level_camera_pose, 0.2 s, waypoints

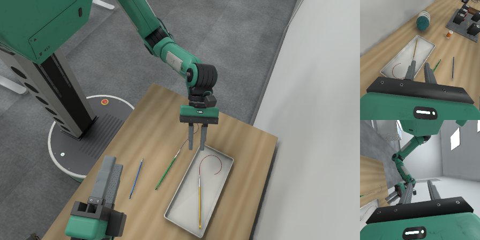R -98 420 129, 14 -4 99, -9 -100 -2, 40. L 93 625 262, -2 62 -79, -100 0 2, 24. Camera 754, 6 87 49, 100 -7 0
R475605282514496599491400498040 L523656316498562421400500502024

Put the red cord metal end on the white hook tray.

L520652324498562421400500503024
